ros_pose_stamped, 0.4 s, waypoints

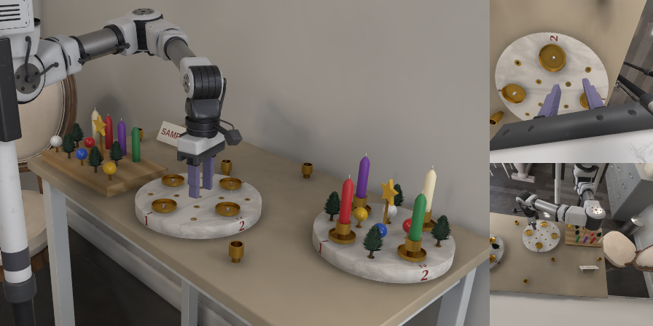R 437 -339 83, -1 0 -100, -99 -15 1, 42. Base. Camera -397 -1040 575, 76 54 -37, 59 -80 5
pose: {position: {x: 0.4366, y: -0.3391, z: 0.0835}, orientation: {x: 0.759, y: -0.651, z: -0.002, w: 0.002}}
gripper: {position: 0.0421}
base: {forward: 0.0000, left: 0.0000, turn_left: 0.000}

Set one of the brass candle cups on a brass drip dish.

pose: {position: {x: 0.3733, y: -0.4729, z: 0.0849}, orientation: {x: 0.578, y: -0.816, z: 0.002, w: 0.007}}
base: {forward: -0.0001, left: -0.0001, turn_left: 0.000}
